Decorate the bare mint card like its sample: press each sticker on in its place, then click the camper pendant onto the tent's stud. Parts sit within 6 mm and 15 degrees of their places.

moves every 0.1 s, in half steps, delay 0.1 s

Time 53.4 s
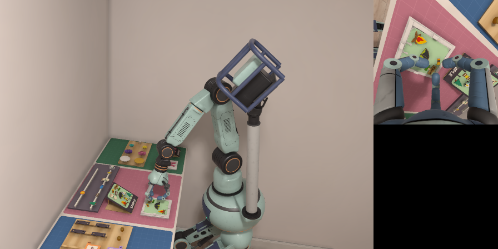C525 R482733542482597483402483506029t500477632i519511632m481511632e545607575

R432490563506504538500t500501500m502499500
R432494563508504535500
R434494561509504529500i499499500
R438496559510504517500t500500501i501500501m499501501
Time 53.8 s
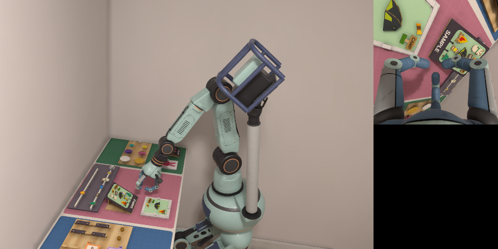C525 R467730556457590487410458508026t500478632i518511631m483510632e546606577

R438498559509504505500i501500501
R428498564509504493500
R419498573510504481500
R415500577509502471500
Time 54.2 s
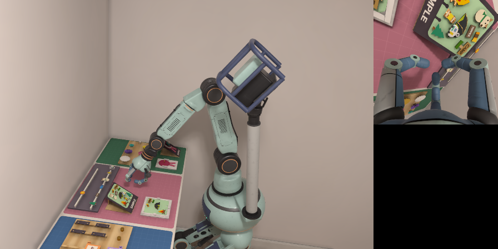C525 R452729569457590494410458507027t500478633i519510632m482511632e539608577

R415502575509502467500
R415506571506502465500
R415510571504502465500
R420522566503502468500
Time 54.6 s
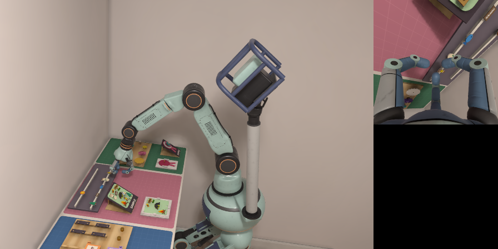C525 R434731585482598500402482506027t500478633i519510632m482511633e519618580

R430532560501502472500
R452536539500500482500
R478532516499500494500
R494518505
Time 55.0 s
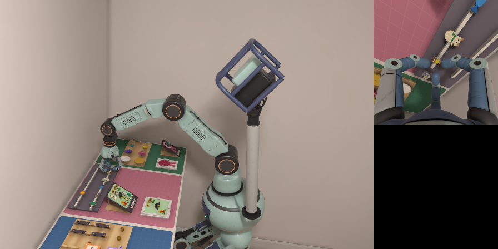C525 R421738596501600500400501507027t500478633i519511632m482511633e499636585

hold
hold
hold
R500510498500502500500
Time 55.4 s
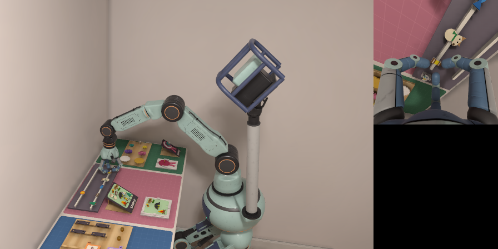C525 R421739596500600500400500507027t500478633i519511632m482511633e498637586

R500520500
R500522500500502500500
R500516500
R500510500
